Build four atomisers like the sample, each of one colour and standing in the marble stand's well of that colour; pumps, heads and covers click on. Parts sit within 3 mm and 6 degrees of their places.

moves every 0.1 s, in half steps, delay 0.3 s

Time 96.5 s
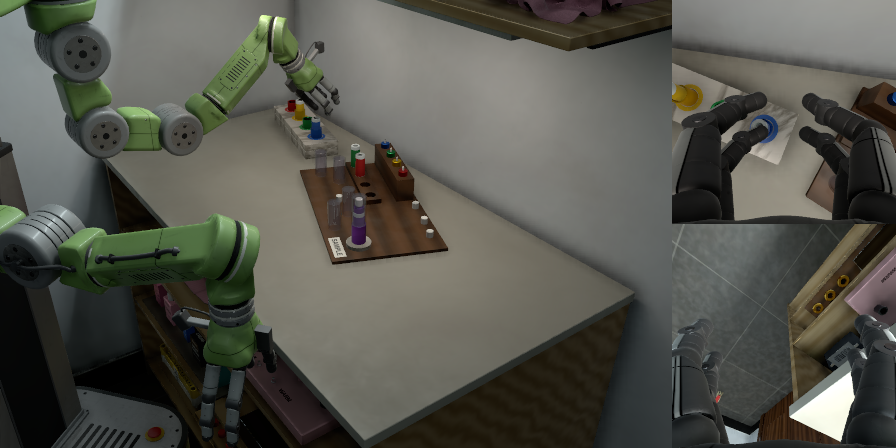C531 R463679429500600500528500596126t518426647i518574647m482574647r482426647e392631455 L491654657545580540566500425032t518524647i518476646m482476647r482524646e410644594

L551514409
L550520410
L547528415
L535532434
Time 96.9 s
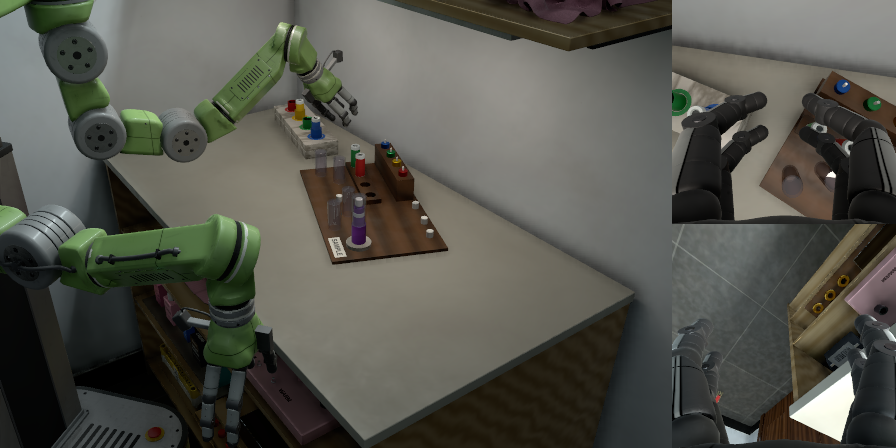C531 R463679429500600500528500596126t518426647i518574647m482574647r482426647e392631455 L503654638545580540566500425032t518524647i518476646m482476647r482524646e414644586

L521532458
L507520480
hold
hold
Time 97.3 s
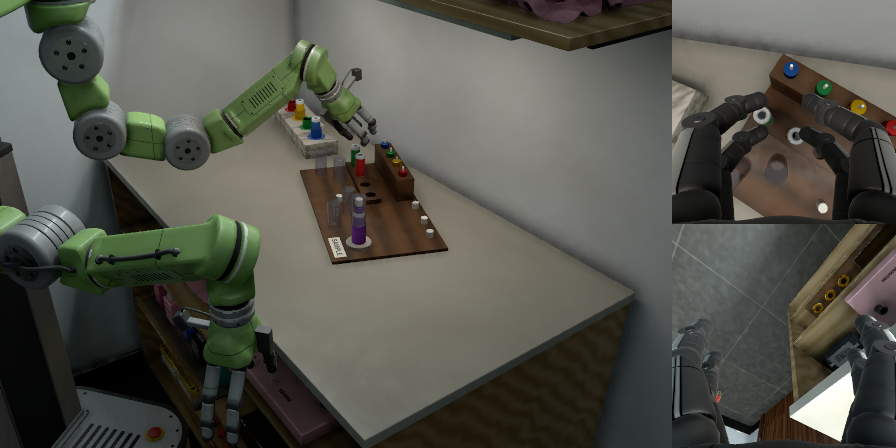C531 R463679428500600500528500596126t518426647i518574647m482574647r482426647e392631455 L512660622545580540566500425032t518524647i518476646m482476647r482524646e418645579

hold
hold
hold
L500508500
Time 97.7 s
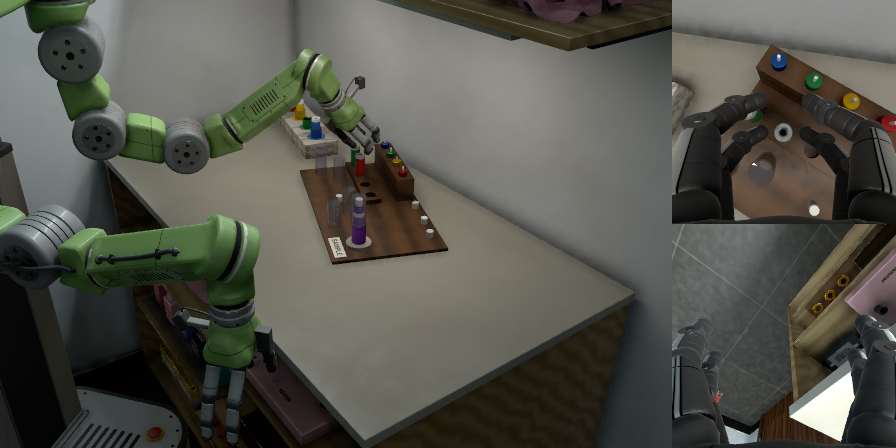C531 R463679429500600500528500596126t518426647i518574647m482574647r482426647e392631455 L513663619545580540566500425032t518524647i518476646m482476647r482524646e418647578

L500518500
L498522499
L498518499
L498514499
L497514500
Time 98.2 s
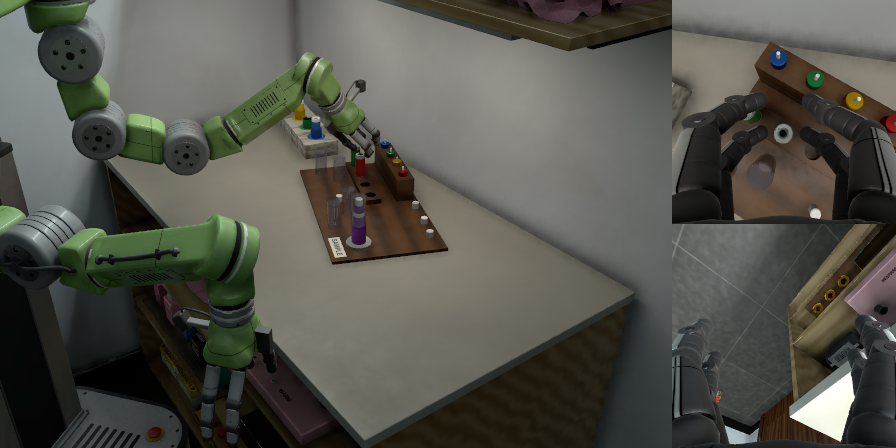C531 R463679429500600500528500596126t518426647i518574647m482574647r482426647e392631455 L514665619545580540566500425032t518524647i518476646m482476647r482524646e417647578

L496508499
hold
L498498499
hold
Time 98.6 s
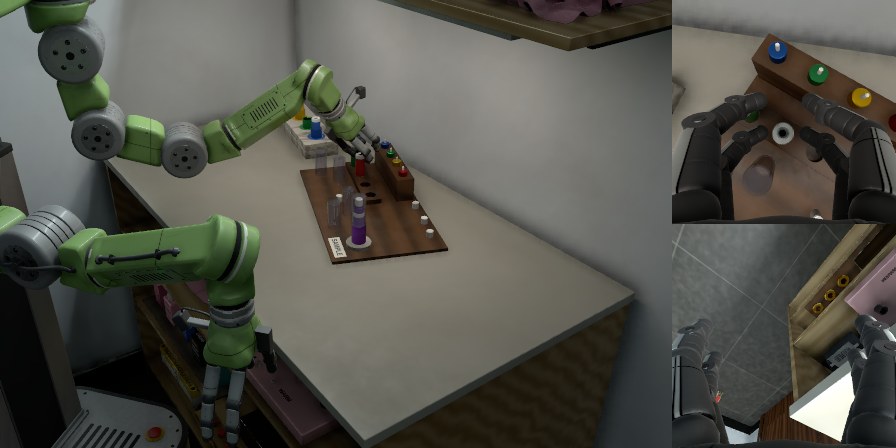C531 R463679429500600500528500596126t518426647i518574647m482574647r482426647e392631455 L514669619545580540566500425032t518524647i518476646m482476647r482524646e416649578

Lt500497500i500502500m500503500r500498500
Lt500495500i500505500m500505500r500496500
Lt500495500m500505500r500496500
Lt500495500i500505500m500505500r500496500
Lt500495500i500505500m500505500r500496500
Lr500496500
